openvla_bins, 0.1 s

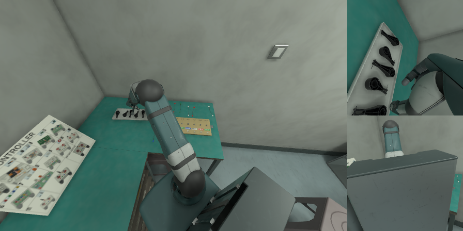R -310 -59 948, 20 34 92, -89 -33 31, 23, tips 15 21 125, 15 73 126, 6 44 74. Base. Head -40 47. Camera 750, 0 -69 -73

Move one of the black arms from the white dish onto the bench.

128 128 128 128 128 128 62 128 128 128 128 128 128 128 128 128 128 128 128 128 128
